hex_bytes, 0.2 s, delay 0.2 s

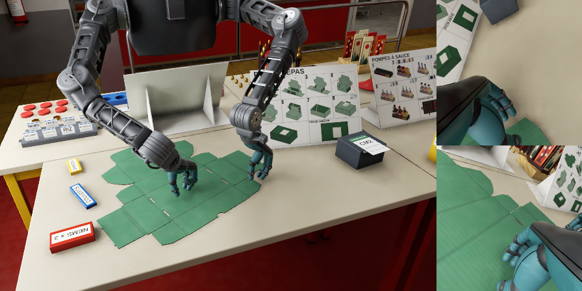R -131 647 824, -3 100 -4, 56 6 82, 30, tips 15 24 124, 23 69 126, 6 69 125, -10 40 66. L 105 644 882, -24 95 -20, -72 -31 -62, 30, tips 15 -25 124, 24 -69 125, 7 -69 125, -10 -40 66. Base. Camera 1474, -1 51 86, 100 3 0

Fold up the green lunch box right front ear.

80380C84C800800800B00800800800800800800800800800800800800802879831800800800B098008008007FB7F37F8800800800800800800800800800
